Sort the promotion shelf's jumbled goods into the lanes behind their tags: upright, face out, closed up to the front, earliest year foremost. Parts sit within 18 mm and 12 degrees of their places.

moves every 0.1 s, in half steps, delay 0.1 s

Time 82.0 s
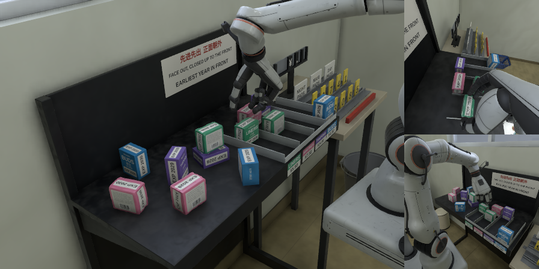C529 R525631530457590498573536559062t521525677i534608678m509609678r486557593l470556584e626547466

R500498513488426499500
R497498512488428499500
R495498513489426496500
R494500511490426493500
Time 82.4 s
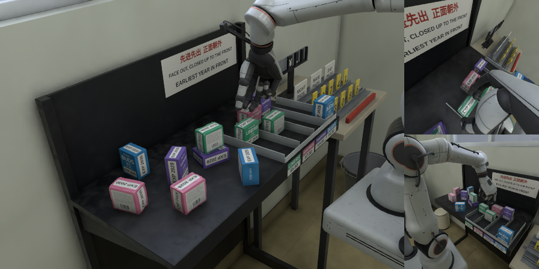C529 R525631531468589468532542585062t521525677i534608678m509609678r486557593l470556584e625547467

R493500510490428493500
R493500508492428493500
R492500506494428492500
R491500504493428490500
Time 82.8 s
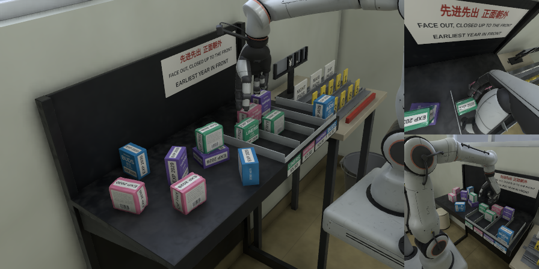C529 R525631531497587451486548587062t521525677i534608678m509609678r486557593l470556584e617548473

R490500502495428489500
R491510500497428488500
R492530497499430489500
R495554498498444492500
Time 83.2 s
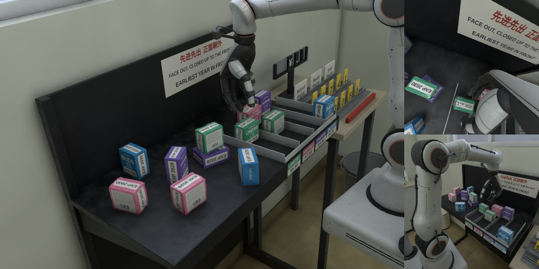C529 R524633532531584456447554566062t521525677i534608678m509609678r486557593l470556584e607550480

R499574498500470496500
R510566493500490500500
R524532480
R534506473
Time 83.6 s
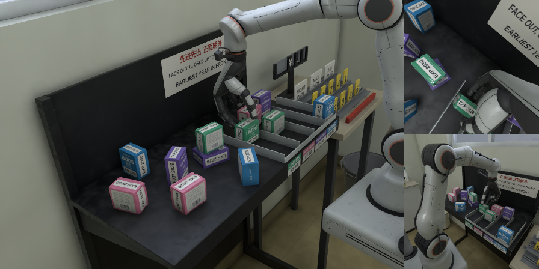C529 R525646531543583464437556553062t521525677i534608678m509609678r486557593l470556584e605551481

R535498471
R535498471
R535498471
R535498471
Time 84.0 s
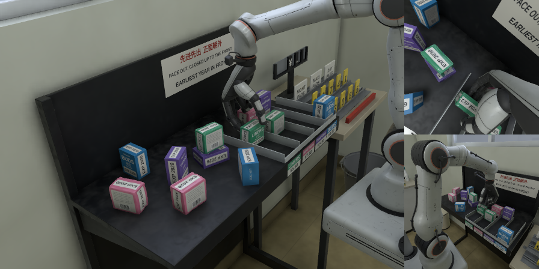C529 R532646525541584464437555554062t521525677i534608678m509609678r486557593l470556584e613549476

R533498472
R533498472
R534498473
R536498473
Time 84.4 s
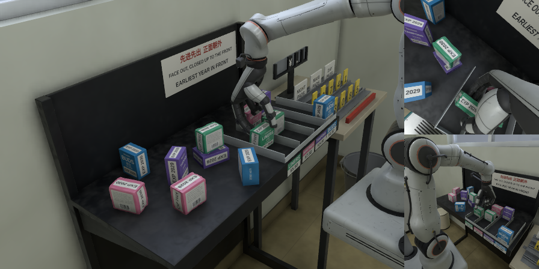C529 R539646519541584464437555555062t521525677i534608678m509609678r486557593l470556584e620547470

R535498471
R533498472
R533500472
R533500472
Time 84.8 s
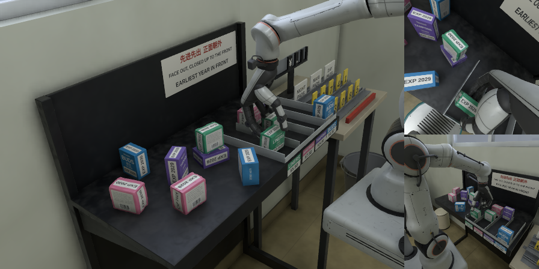C529 R546646513541584464437555555062t521525677i534608678m509609678r486557593l470556584e628547465

R533498472
R526498479
hold
hold
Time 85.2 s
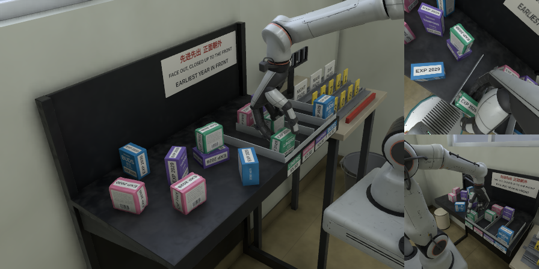C529 R552646508541584464437555555062t521525677i534608678m509609678r486557593l470556584e633548461

hold
hold
hold
hold
hold
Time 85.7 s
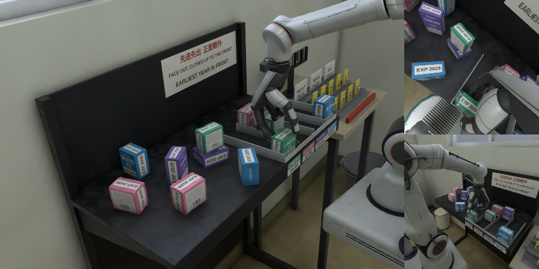C529 R552646508541583464437555554062t521525677i534608678m509609678r486557593l470556584e633548461

R492490506t500496500i500504500m500503500
R488474512500502500500m500504500
R491442515501512502500
R501420513503524503500
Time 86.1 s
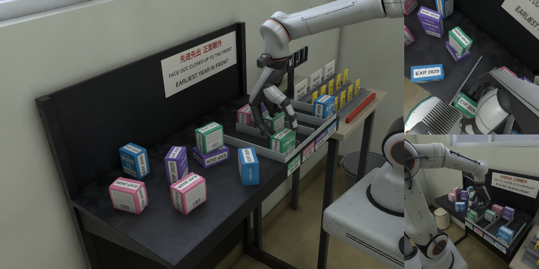C529 R550640510540584462439555557069t521521677i534612678m509613678r486557593l470556584e632548462

R508430518506546504500
R509460524506566504500
R511486528506574504500
R510500526508574503500
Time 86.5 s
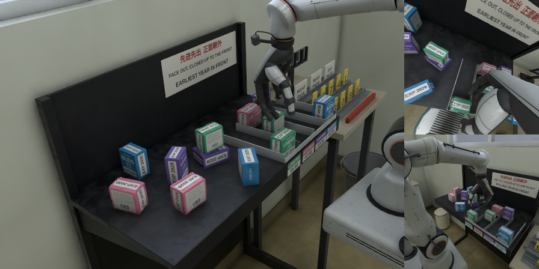C529 R550630514518587454468550580070t521521677i534612678m509613678r486557593l470556584e637548458

R509506524510574502500
R509506524511574499500
R510506522512574497500
R508506523512574497500
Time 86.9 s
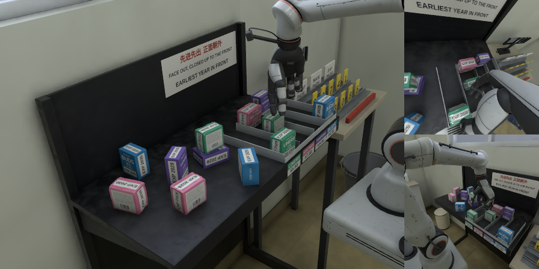C529 R551632520492590458516543589070t521521677i534612678m509613678r486557593l470556584e639549456

R505506522509574496500
R505506520508574494500
R505506520507574492500
R503506521507574492500
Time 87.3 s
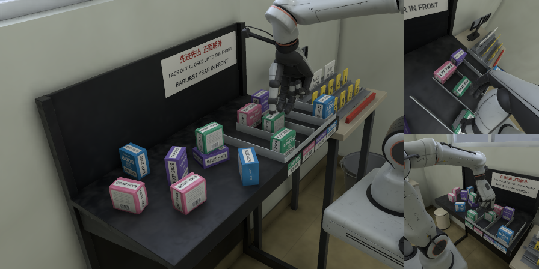C529 R551633525475593474563536569070t521521677i534612678m509613678r486557593l470556584e636548460

R503508521507574490500
R500508520504574489500
R500508520502574490500
R501508522501574488500
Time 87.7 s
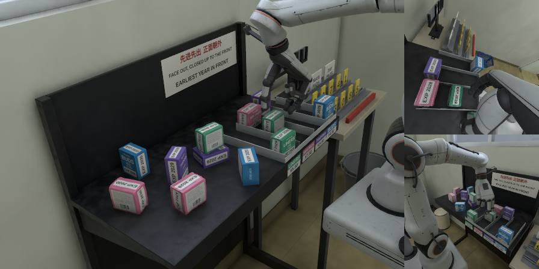C529 R551634530472596493592529526070t521521677i534612678m509613678r486557593l470556584e625547466

R501508522499576489500
R499508522498576490500
R499508522496574491500
R497508523496572491500
